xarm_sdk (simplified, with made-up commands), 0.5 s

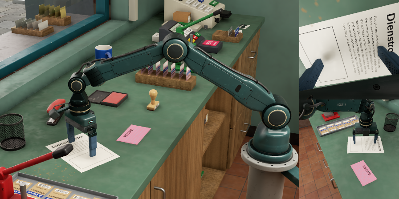R 541 -260 922, 0 1 -100, 31 -95 -1, 110. Camera 899 1113 1718, -36 -84 -41, -92 39 1
arm.set_servo_cartesian([540.8, -259.7, 922.4, -179.7, 0.0, 18.2])
arm.set_gripper_position(850)

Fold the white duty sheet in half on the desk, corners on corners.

arm.set_servo_cartesian([541.3, -259.9, 911.1, -179.8, -0.1, 18.2])
